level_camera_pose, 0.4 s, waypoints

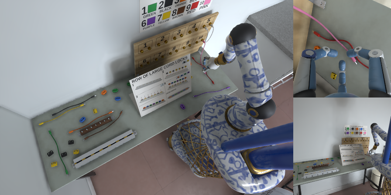R 494 976 710, -18 91 36, 40 41 -82, 26, tips 0 -21 133, 18 10 132, -18 10 132. Base. Camera 1016, 4 91 41, 100 -4 0
R624744427482591536540541418026t500500500i500500500m500500500 B500500500

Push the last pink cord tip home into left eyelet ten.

R623743427482591537540541418026t500501500 B500500501
